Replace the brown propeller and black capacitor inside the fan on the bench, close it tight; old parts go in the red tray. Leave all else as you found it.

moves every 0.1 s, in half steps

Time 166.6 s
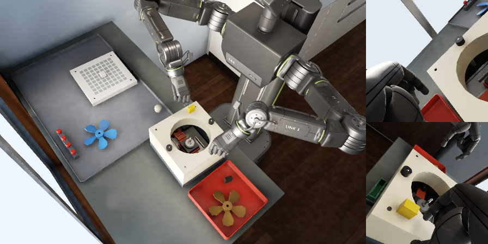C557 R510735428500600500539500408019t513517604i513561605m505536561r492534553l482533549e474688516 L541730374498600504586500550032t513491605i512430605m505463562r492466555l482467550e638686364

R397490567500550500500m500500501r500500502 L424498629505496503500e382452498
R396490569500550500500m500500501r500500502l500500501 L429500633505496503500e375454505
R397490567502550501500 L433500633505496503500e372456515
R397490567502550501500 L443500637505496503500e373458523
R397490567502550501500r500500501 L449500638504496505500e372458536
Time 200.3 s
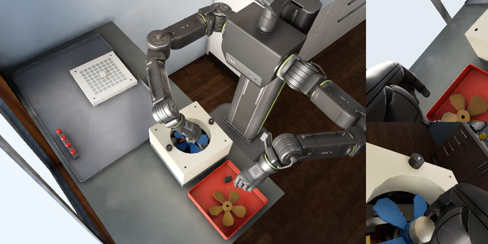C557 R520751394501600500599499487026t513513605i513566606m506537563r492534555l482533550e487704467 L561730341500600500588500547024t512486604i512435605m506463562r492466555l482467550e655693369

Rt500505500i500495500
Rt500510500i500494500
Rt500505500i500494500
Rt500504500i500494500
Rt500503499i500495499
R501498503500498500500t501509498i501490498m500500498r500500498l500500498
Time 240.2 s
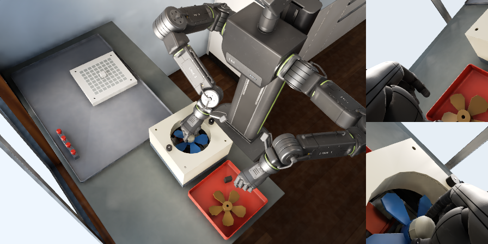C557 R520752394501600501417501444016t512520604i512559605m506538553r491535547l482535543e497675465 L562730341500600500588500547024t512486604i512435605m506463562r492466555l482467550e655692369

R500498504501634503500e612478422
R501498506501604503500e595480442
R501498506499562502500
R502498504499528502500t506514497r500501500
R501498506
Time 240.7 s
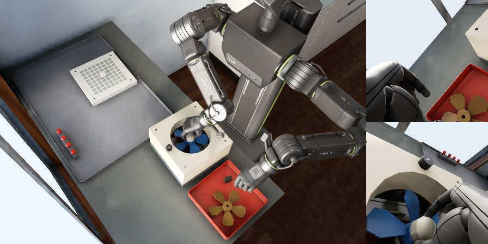C557 R520752394500600500400500496016t508520604i513560605m506538553r491536547l482535543e513672454 L562730341500600500588500547024t512486604i512435605m506463562r492466555l482467550e655692369

hold
Rt508514497i501486497
hold
hold
R501500506500508500500e510500495
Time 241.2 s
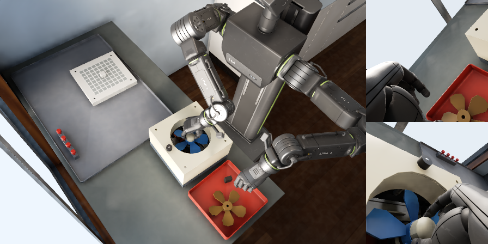C557 R520752394500600500400500497016t512520604i514559605m506538553r492536547l482535543e513672454 L562730341500600500588500547024t512486604i512435605m506463562r492466555l482467550e655692369

R501500506500530500500e536494485
R501500506501542498500e552490479
R502502504501536498500
R502502504
hold
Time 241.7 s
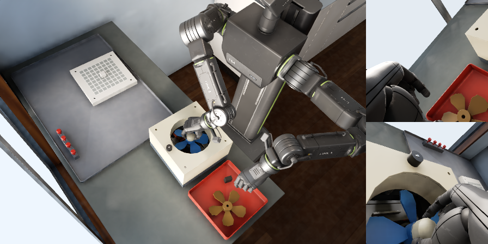C557 R520752394500600501401499517015t511520604i514558605m506538553r492536547l482535543e520670451 L562730341500600500588500547024t512486604i512435605m506463562r492466555l482467550e655692369

hold
Rt506514497
Rt505512497i500489497
R501502506498496499500t502505499i500495499
R501502506499490497500t500499500i500501500
R501502506501460498500t500499500e459508516
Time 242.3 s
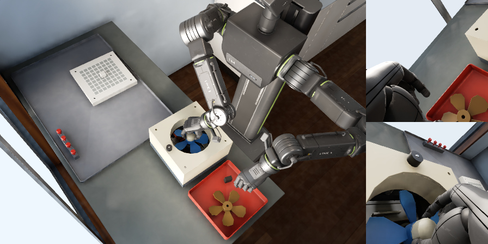C557 R520752394500600500401500515017t511519604i514559605m506538553r492536547l482535543e520670451 L562730341500600500588500547024t512486604i512435605m506463562r492466555l482467550e655692369

R501502506501424498500t500499500i500502500e413524535
R501502506501392498500t500498500i500502500e383538553
R501500503499374497500t500495500i500504500e389522564
R501498503497368498500t500494500i499505500m500499504r500500501l500499501
R503496502497368498500t501496500i499504500m500500505r500498505l500498505e408518576
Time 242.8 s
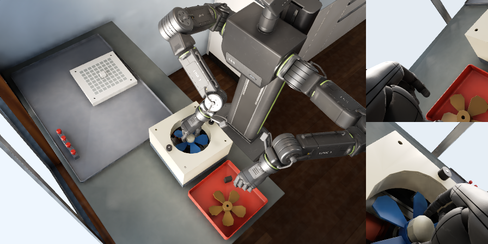C557 R520752394500600501416501446025t512513604i514565605m506537555r492536548l482534543e503673461 L561730341500600500588500547024t512486604i512435605m506463562r492466555l482467550e655692369

R505498503498398499500i499501500m500500505r500499504l500499503
R502498504498438499500t501500500i499500500m500500505r500499506
Rm500499504l501499502
R501498503498490499500r500499503l501499503
hold
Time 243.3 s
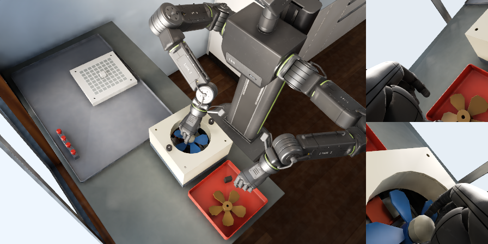C557 R520752394500600501441501420025t513513604i513566605m506536562r492534555l482532548e494675469 L562730341500600500588500547024t512486604i512435605m506463562r492466555l482467550e655693369

R501498503m500500501r500500501
Rt500505500i500496500l500500501
Rt500510500i500490500
Rt500504500i500497500
Rt501507499i501493499m500500498r500500498l500501499
Rt501512497i502488497m500500497l501500498
Rt501513497i501486497r500500497l501500498
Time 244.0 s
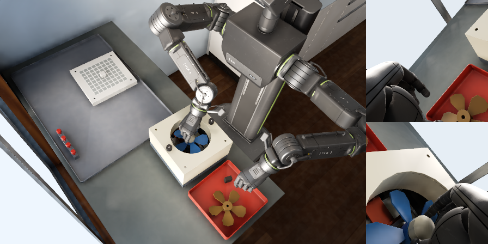C557 R520752394500600501441501419017t513519604i513561605m506536561r492534554l482533548e494675469 L562730341500600500588500547024t512486604i512435605m506463562r492466555l482467550e655693369

R501498503500514500500t501514496i501484496m500500497l501500498
R501498503500550500500t501514497m500500497r500500498l500500498
R501498503500572500500r500500498l500500498e545496453
R501498503499562502500t503514497m500500497r500500498l500500498
Rt504513497i502487497r500500498
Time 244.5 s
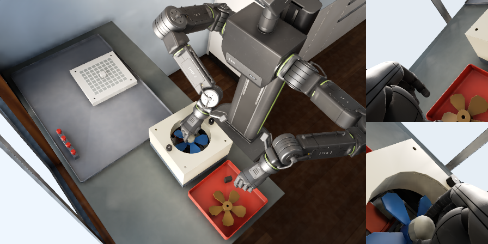C557 R520752394501600500421501439016t510520604i513560605m506536556r492534551l482533545e498675464 L562730341500600500588500547024t512486604i512435605m506463562r492466555l482467550e655692369

Rt506513497i502487497m500500497r500500498l500501498
Rt506514497i501486497r500500498
R500498504500502500500m500501498r500501498
R501498503500504500500t506514497l500501499
R501498503500532500500e525498480
